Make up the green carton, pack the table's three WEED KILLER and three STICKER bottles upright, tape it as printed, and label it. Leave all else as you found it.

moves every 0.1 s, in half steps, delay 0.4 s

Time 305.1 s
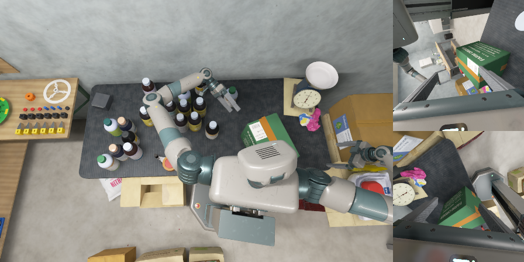C571 R682794311471594520443500418128e702685226 L548785376566538435483591537128e437748369

hold
hold
R495498497 L495500497
hold
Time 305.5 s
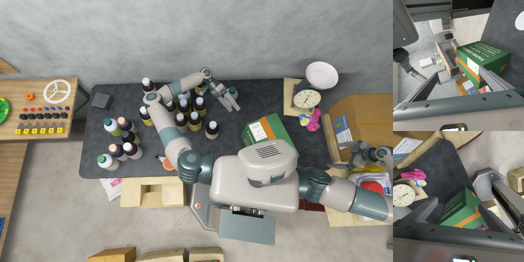C571 R682794311472594519443500418128e702685226 L549785376566538435483592537128e437748369

hold
L497498496
hold
hold
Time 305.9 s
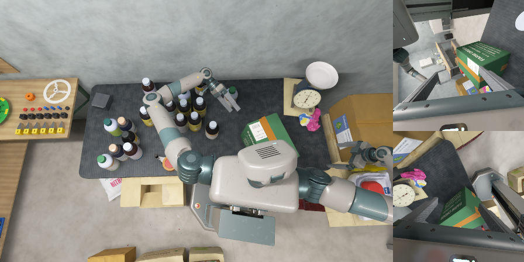C571 R682794311472594519443500418128e702685226 L548785376566538435483592537128e437748369

hold
hold
hold
hold
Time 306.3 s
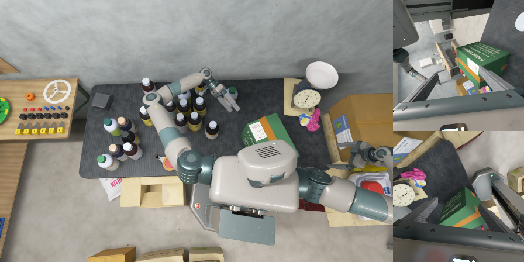C571 R682794311472594519443500418128e702685226 L548785376566538435483592537128e437748369

hold
hold
hold
hold
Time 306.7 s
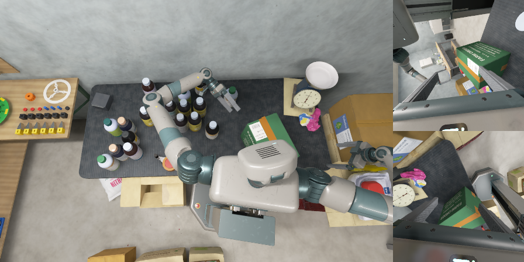C571 R682794311472594519443500418128e702685226 L548785376566538435483592537128e437748369

done
